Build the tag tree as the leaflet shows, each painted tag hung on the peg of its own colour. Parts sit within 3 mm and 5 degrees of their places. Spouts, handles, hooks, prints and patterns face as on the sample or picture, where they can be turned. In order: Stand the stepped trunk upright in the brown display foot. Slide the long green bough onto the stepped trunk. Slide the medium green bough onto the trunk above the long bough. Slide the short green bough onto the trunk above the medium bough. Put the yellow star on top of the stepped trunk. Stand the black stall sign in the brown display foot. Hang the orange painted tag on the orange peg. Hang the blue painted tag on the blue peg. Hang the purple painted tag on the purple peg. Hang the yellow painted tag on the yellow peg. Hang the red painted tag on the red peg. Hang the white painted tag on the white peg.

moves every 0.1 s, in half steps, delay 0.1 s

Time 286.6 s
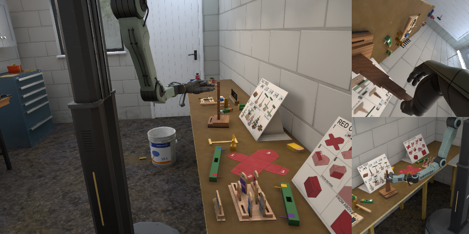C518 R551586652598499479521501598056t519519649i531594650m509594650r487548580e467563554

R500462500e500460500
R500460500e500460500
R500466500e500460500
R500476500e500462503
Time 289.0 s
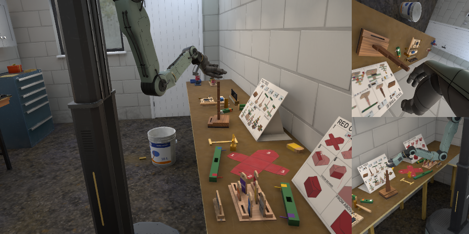C518 R565562632593536503483536592049t519522649i531590650m508590650r487548580e471553539

R502540411478484524500
R501546408480486525500
R498550408481486523500
R496554409479486522500
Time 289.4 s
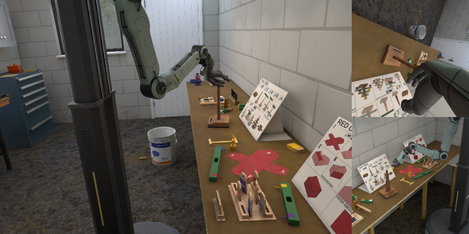C518 R565571613585553509464545582049t519522649i531590650m508590650r487548580e472555532

R494556411481488521500
R491558413482488522500
R488560413482488522500
R486558412482488519500
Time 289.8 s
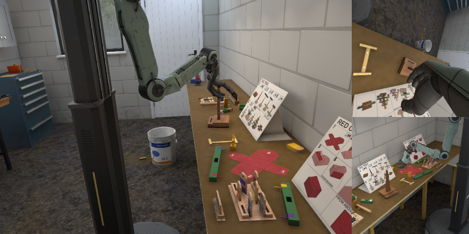C518 R563584594575566511448548571049t519522649i531590650m508590650r487548580e470556526

R483560412482488519500
R484560415482488519500
R483560417482488519500
R478560416482488519500
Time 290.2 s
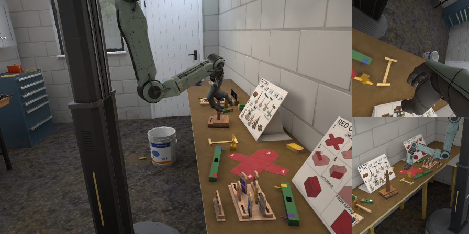C518 R559597575564576509434548558049t519522649i531590650m508590650r487548580e469556522

R475560417482490519500
R475560417482490519500
R474560418482488519500
R472560419481488521500
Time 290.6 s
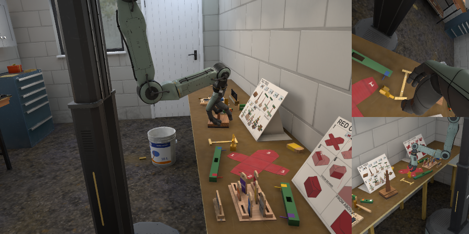C518 R554610557552585506423544546049t519522649i531590650m508590650r487548580e468556520

R469558419481488521500
R465556421481486521500
R464552426481486521500
R467544435483490517500
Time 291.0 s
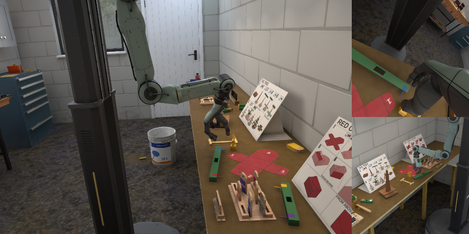C518 R546622540539592500413537532049t519522649i531590650m508590650r487548580e468556519

R472534449485492514500
R480524466489494509500
R489514480493496507500
hold
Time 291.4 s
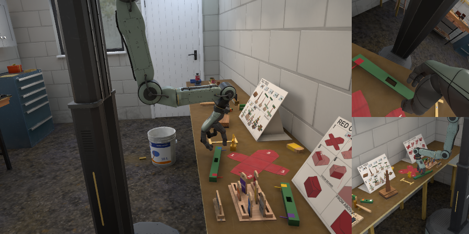C518 R541629530531595494408532523049t519522649i531590650m508590650r487548580e468556518

R500500497
hold
hold
R500504500500500503500t500502500i500497500m500498500
R500506500501500506500t500501500i500499500m500500501
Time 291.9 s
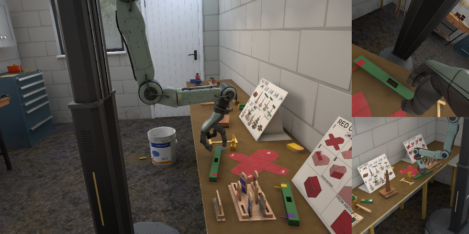C518 R540629529530595493407530523049t519522649i531590650m508590650r487548580e468556518

R503510500502500511500t501508499i499495499m500496499r500500498
R504516501503500517500t500501500i500498500m500499500r500500499
R506518499505500521500t500502500i500498500m500498500
R503520500505500521500t500509498i500495499m500495499r500500499
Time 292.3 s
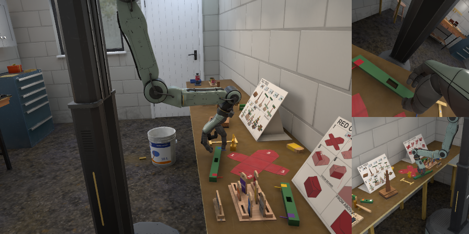C518 R540632529520598495405521523041t520526648i531586650m508587649r487548579e474555519

R503520500505502521500t499500500i500499500m500499500r500500501
R503520500505502521500i500501500
R503522500505500518500t500495501
R503526500504500512500
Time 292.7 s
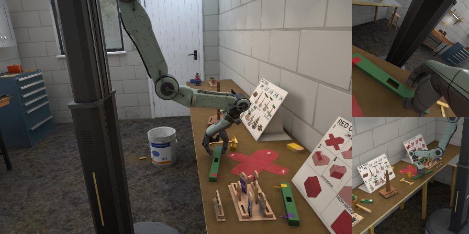C518 R540637529504600499403505524039t519527648i531585650m508586649r487548580e486552520

R501524498501500506500
R500518500
R499508502500500500500
R500502500
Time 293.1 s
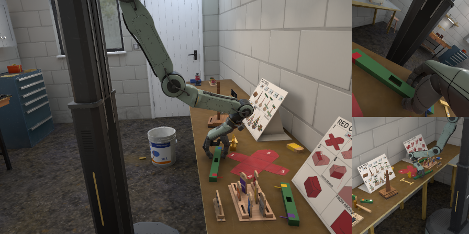C518 R540642529500600499403500524041t520526648i531586650m508586650r487548580e493550520

hold
Rt500502500i500499500m500499500
Rt500505500i500496500m500496500
hold
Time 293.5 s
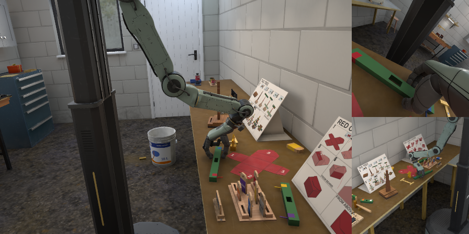C518 R540642529500600500403500524040t520527648i531586650m508586650r487548580e493550520

Rt500504500i500496500m500496500
Rt500504500i500496500m500496500
Ri500496500m500496500
Rt500504500i500496500m500496500
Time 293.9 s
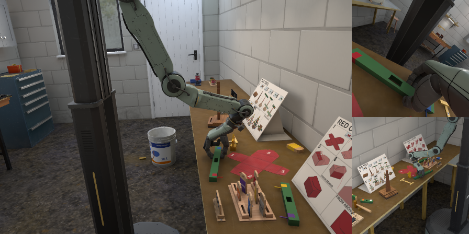C518 R540642529500600500403500524030t520532649i531580650m508581650r487548580e493550520

Rt500505499i500498499m500498499
Rt501519495i499492498m500492497r500500497
Rt503531489i498486495m499487494r500500496
R500498500t504534487i498483495m499484494
R500490500t504534487i498482494m499483493r500500496
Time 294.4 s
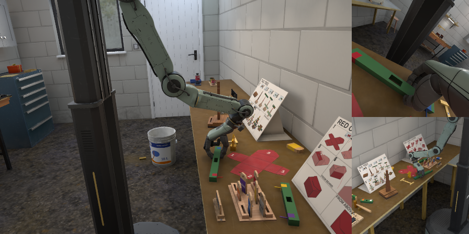C518 R540642529500600500403500524025t520535648i531579649m508579649r487548577e493550520

R500480500500500497500
R499476502497500490500r500500497
R496476502495500482500r500501497
R494480501494500477500
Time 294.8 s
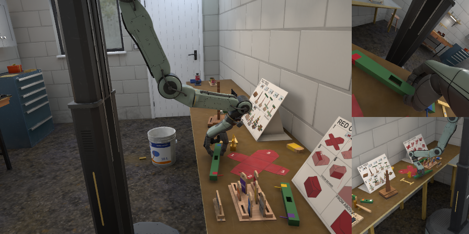C518 R541638529505600498403505524025t520535648i531579650m508579649r487548573e489551520

R494484501493500475500r500501497
R494486501493500475500
R494486501493500478500r500501497
R497490500494500484500
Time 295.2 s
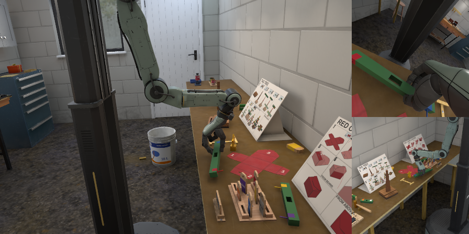C518 R540634529524597494406524524025t520535648i531579650m508579649r487550570e475555519

R500494500497500490500
R500498500499500494500r500501499
hold
hold
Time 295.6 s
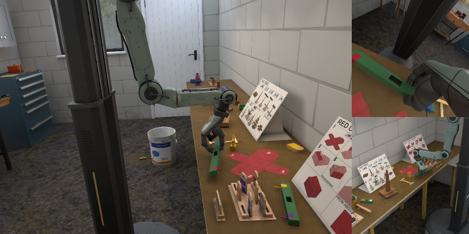C518 R540633529530595492408531523025t520535648i531579650m508579649r486551568e469556519

hold
R500494503500502500500
R501488506500508500500
R501480508502514501500
R502470514503520500500
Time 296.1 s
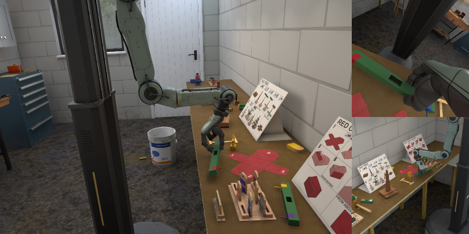C518 R540632530530595492409531526025t520535648i531579650m508579649r486551567e468556518

R503460520504528501500
R503456524504534501500
R506452526506536499500
R506452529506536499500
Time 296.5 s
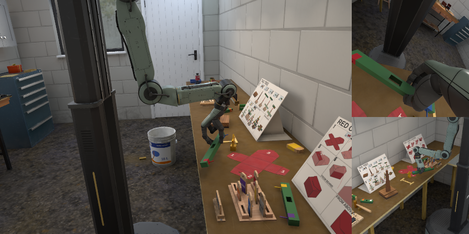C518 R541624534528595489416530545025t520535648i531579650m508579649r486551567e468556518

R507452532506536499500
R507454535506536499500
R506454536507536500500
R506454536507534500500
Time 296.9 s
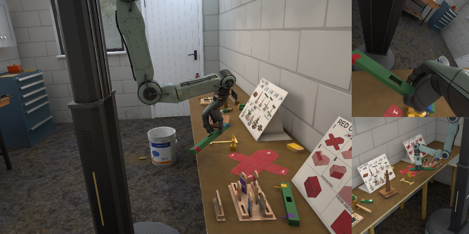C518 R542614540525596485432529567025t520535648i531579650m508579649r486551567e468556518

R508454537506534499500
R508454540506536499500
R508454540506536499500
R507456542506536499500
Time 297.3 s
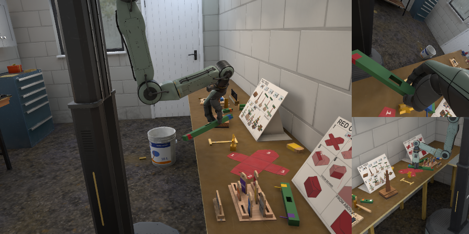C518 R543603549521596483453526584025t520535648i531579650m508579649r486551567e467556519

R509458543507536500500
R508458545507536500500
R509458546506536499500
R509460546506536499500
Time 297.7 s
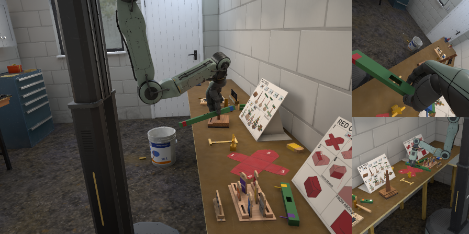C518 R545594558517597482478522595025t520535648i531579650m508579649r486551567e468556520

R509462546508536499500
R508462547508536499500
R508464547506534499500
R508464547506534499500
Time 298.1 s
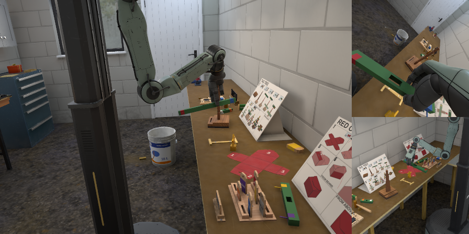C518 R547585569513598482505517598025t520535648i531579650m508579649r486551567e468556521

R510466549507536500500
R510466549507536500500
R509468550506536499500
R509470550506536499500
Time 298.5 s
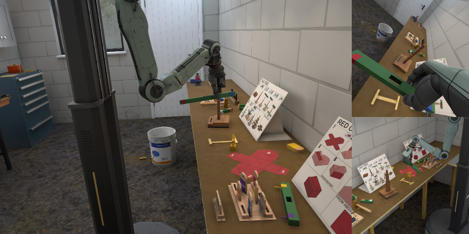C518 R549578579508598483532513594025t520535648i531579650m508579649r486551567e471556524

R509472550507536497500
R510474549508536499500
R510476549507536500500
R510476549506534499500
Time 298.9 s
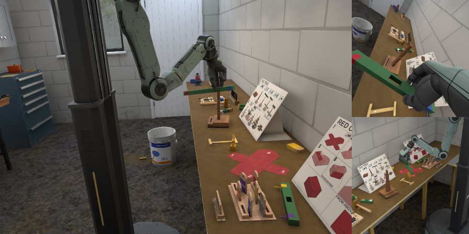C518 R551572591505599486557509582025t520535648i531579650m508579649r486551567e473555528

R509478550506534499500
R509480550508536499500
R508482547508536499500
R508484547506536499500
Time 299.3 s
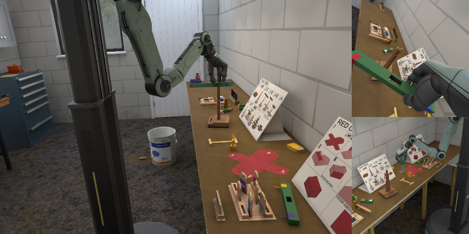C518 R553568602502599489577505564025t520535648i531579650m508579649r486551567e477553535

R509486546506536499500
R509488546506534499500
R508490545506534499500
R508494545508536499500
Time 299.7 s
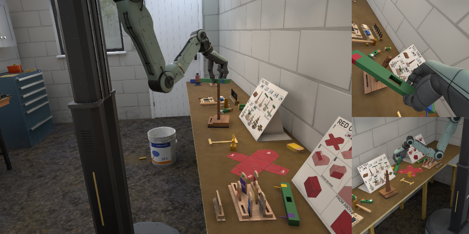C518 R554565612500600493591503541025t520535648i531579650m508579649r486551567e480550544

R507496542508536499500
R507496542506536499500
R507500542506536499500
R508504540506536499500
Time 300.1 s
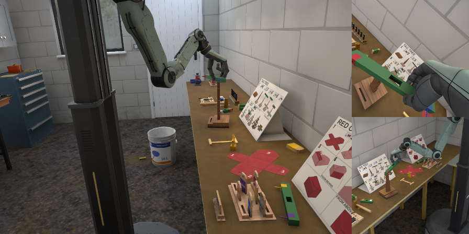C518 R556564622500600498599501514025t520535648i531579650m508579649r486551567e483547553

R506506536506534499500
R506506533507534497500
R507510532507528497500t505533487i497481494
R507514532506520499500
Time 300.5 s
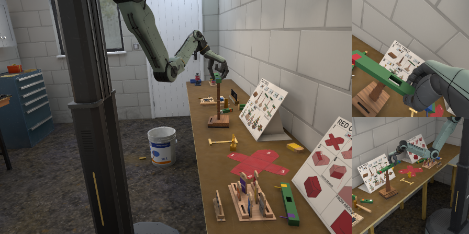C518 R558565631500600502599500487025t520535648i531579650m508579649r486551567e485542562

R506512526503510500500
R505510521
R502506511500500500500
hold
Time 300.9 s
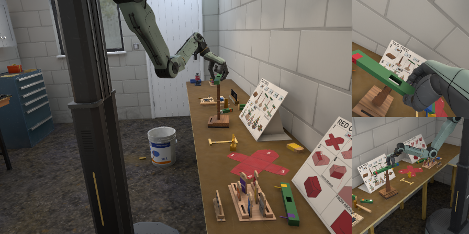C518 R559569637501600503597500478025t521535648i531579650m508579649r486551567e486539567

hold
hold
R500500497503498500500
R498502496506498499500
